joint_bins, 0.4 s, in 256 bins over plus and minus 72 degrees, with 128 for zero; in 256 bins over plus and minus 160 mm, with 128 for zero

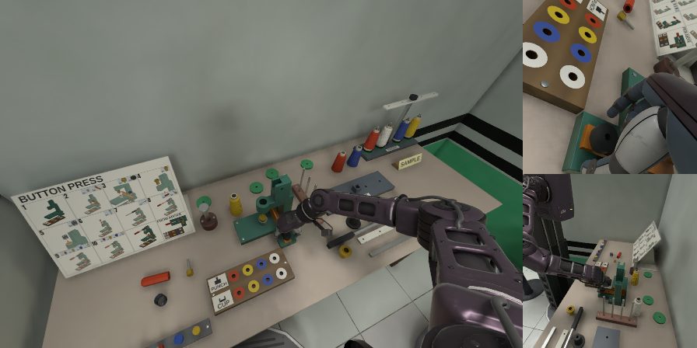R joints 55 47 -92 85 105 -40 -69, 425 -139 42, 0 -2 -100, 3 100 -2, 34, tips 12 7 104, 13 71 106, 6 37 62, -9 34 53, -18 33 49. Torso joints 782. Base. Camera 129 -14 702, 66 -9 -75, -14 -99 0

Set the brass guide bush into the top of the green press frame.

131 135 129 138 126 126 132 107 128 128 128 128 128 128 128 128 128 128 128 129 128 128 128 128 128 128 128
